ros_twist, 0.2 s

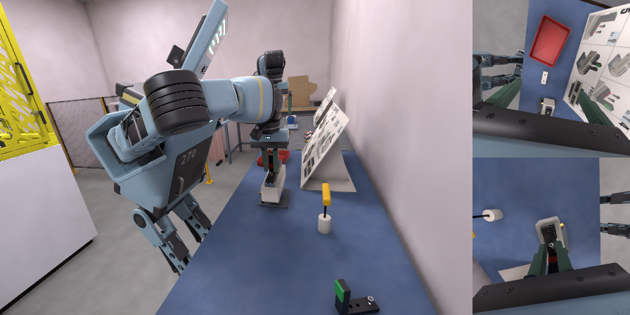R 435 -69 150, 0 0 -100, -100 -5 0, 19. L 383 253 272, 0 -1 -100, 100 6 0, 110. Base. Camera 595 -678 430, -39 85 -35, 92 38 -10

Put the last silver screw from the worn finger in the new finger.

right_twist: {linear: {x: 0.001, y: 0.001, z: -0.041}, angular: {x: 0.00, y: 0.00, z: 0.00}}
right_gripper: {position: 0.019}
left_twist: {linear: {x: 0.000, y: 0.000, z: 0.000}, angular: {x: 0.00, y: 0.00, z: 0.00}}
left_gripper: {position: 0.110}
cmd_vel: {linear: {x: 0.000, y: 0.000}, angular: {z: 0.00}}
